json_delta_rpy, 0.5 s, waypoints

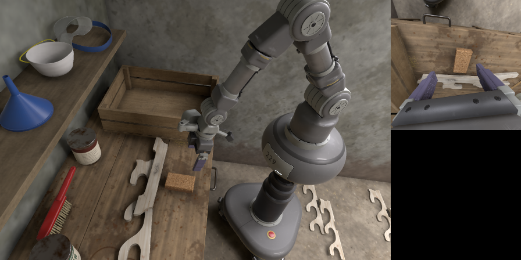R 461 -134 949, 20 -8 -98, 38 93 0, 94. Camera 789 323 1690, -39 -56 -73, -85 53 5

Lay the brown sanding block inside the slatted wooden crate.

{"arm": {"position": {"x": 48.1, "y": 3.5, "z": -91.3}, "rotation": {"roll": -4.3, "pitch": -10.3, "yaw": -18.2}}}
